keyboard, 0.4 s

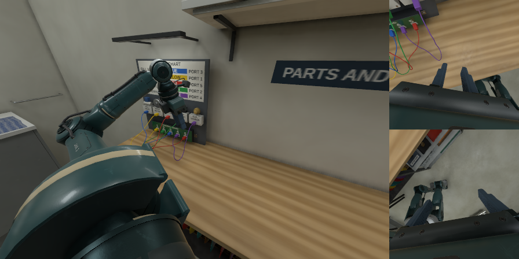R 405 199 -276, 0 100 0, 54 0 -84, 110. L -57 234 472, 23 96 15, 55 0 -84, 34. Base. Head 57 29. Camera 501, 0 48 88, 100 0 0

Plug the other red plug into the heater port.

L> d34 f35 s69 k2 e7 j3
